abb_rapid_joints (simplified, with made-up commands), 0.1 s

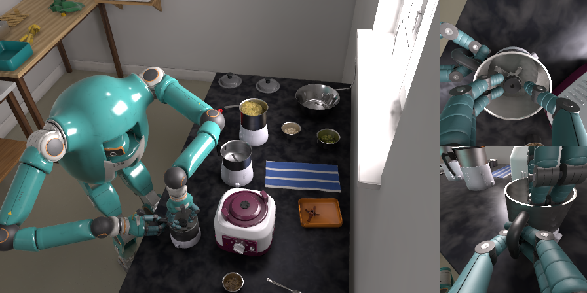R joints 43 67 -43 124 -108 19 -105, 450 -72 49, 38 83 -42, 91 -42 -1, 0, tips 0 8 140, 12 -6 143, -12 -6 144. L joints 105 28 -69 80 -97 92 139, 513 -38 83, -1 0 -100, 41 91 0, 31, tips 0 25 145, 12 -23 146, -12 -24 146. Torso joints 402. Base. Camera 1244 -508 1244, -53 49 -69, 72 69 -6
T_ROB_R: MoveAbsJ [43.4,67.1,-43.5,123.6,-108.2,19.1,-104.6], v10, fine, tool0;
T_ROB_R: g_MoveTo 0.0;
T_ROB_R: Set_thumb [0.0,8.1,140.4];
T_ROB_R: Set_index [11.5,-5.5,143.0];
T_ROB_R: Set_middle [-11.5,-6.2,143.5];
T_ROB_L: MoveAbsJ [105.2,28.1,-69.2,80.0,-96.6,92.3,139.4], v10, fine, tool0;
T_ROB_L: g_MoveTo 31.3;
T_ROB_L: Set_thumb [0.0,24.9,145.1];
T_ROB_L: Set_index [11.5,-23.5,146.3];
T_ROB_L: Set_middle [-11.5,-23.5,146.1];
Set_torso [402.1];
Set_base [0.0,0.0,0.0];

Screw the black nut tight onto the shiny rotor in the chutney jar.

T_ROB_R: Set_thumb [0.0,15.1,136.5];
T_ROB_R: Set_index [11.5,-10.5,140.2];
T_ROB_R: Set_middle [-11.5,-13.7,139.1];
T_ROB_L: MoveAbsJ [105.2,27.9,-69.2,79.7,-96.6,92.5,141.3], v20, fine, tool0;
T_ROB_L: g_MoveTo 31.7;
T_ROB_L: Set_thumb [0.0,25.0,145.0];
T_ROB_L: Set_index [11.5,-23.8,146.4];
T_ROB_L: Set_middle [-11.5,-23.2,146.1];
